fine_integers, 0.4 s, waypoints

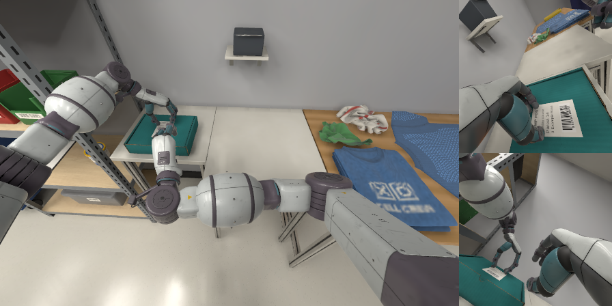R 655 212 153, 85 9 -52, 51 5 86, 40, tips 21 28 153, 30 88 154, 6 88 154. L 879 313 80, 1 -1 -100, -32 95 -2, 44, tips 21 -25 153, 30 -89 154, 6 -89 154. Base. Head 0 48. Camera 215 0 584, 67 0 -74, 0 -100 0
65535,21226,15256,15265,16933,9563,3989,2110,2804,15327,2983,8829,15436,575,8837,15445,87880,31278,8033,-5168,30960,-234,4408,2081,-2453,15328,2989,-8870,15446,558,-8932,15423,0,0,0,5,8389

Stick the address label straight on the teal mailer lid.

65481,17069,17736,14466,17163,10174,4893,2102,2218,15325,2985,9382,15438,573,9392,15447,89383,31135,7747,-5176,30943,-250,4030,1881,-2853,15328,2992,-8846,15442,562,-8966,15396,-1,-7,-1,3,8388
